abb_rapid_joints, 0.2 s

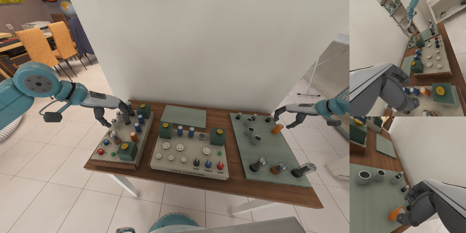R joints 102 81 -118 65 136 -47 -62, 469 -583 102, 0 0 -100, 90 43 0, 40, tips 15 19 125, 21 74 125, 4 75 126. L joints 70 53 -53 114 88 -74 -11, 460 175 214, 1 1 -100, -43 90 0, 45, tips 15 -17 124, 21 -77 125, 4 -77 125. Torso joints 314. Base. Head -6 47. Camera 146 -9 549, 68 -7 -73, -11 -99 0
T_ROB_R: MoveAbsJ [102.0,80.5,-117.5,64.6,135.5,-47.1,-62.5], vmax, fine, tool0;
T_ROB_R: g_MoveTo 40.1;
T_ROB_R: Set_thumb [15.1,19.4,124.9];
T_ROB_R: Set_index [20.7,74.2,125.5];
T_ROB_R: Set_middle [3.8,74.8,125.6];
T_ROB_L: MoveAbsJ [70.2,53.4,-52.6,113.6,87.7,-73.7,-10.8], vmax, fine, tool0;
T_ROB_L: g_MoveTo 44.5;
T_ROB_L: Set_thumb [15.4,-17.1,124.2];
T_ROB_L: Set_index [21.1,-76.6,125.4];
T_ROB_L: Set_middle [3.9,-76.6,125.1];
Set_torso [313.6];
Set_base [0.0,0.0,0.0];
Set_head [-6.2,46.5];

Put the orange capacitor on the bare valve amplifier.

T_ROB_R: MoveAbsJ [100.7,79.7,-117.1,62.2,137.2,-47.6,-64.2], vmax, fine, tool0;
T_ROB_R: Set_thumb [15.3,19.5,125.0];
T_ROB_R: Set_index [20.7,74.1,125.5];
T_ROB_R: Set_middle [3.9,74.9,125.6];
T_ROB_L: MoveAbsJ [70.2,53.4,-52.6,113.6,87.7,-73.6,-10.9], vmax, fine, tool0;
T_ROB_L: g_MoveTo 44.7;
T_ROB_L: Set_thumb [15.5,-16.9,124.2];
